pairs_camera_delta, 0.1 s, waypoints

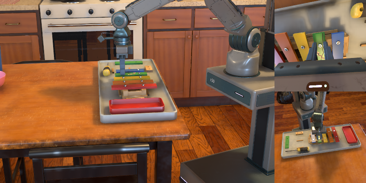R -63 -88 1757, 1 93 36, -3 -36 93, 18. Camera 630, -1 -93 -36

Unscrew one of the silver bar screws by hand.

position x=+0 y=+0 z=+0 rotation rx=+0.0 ry=+2.4 rz=+0.9
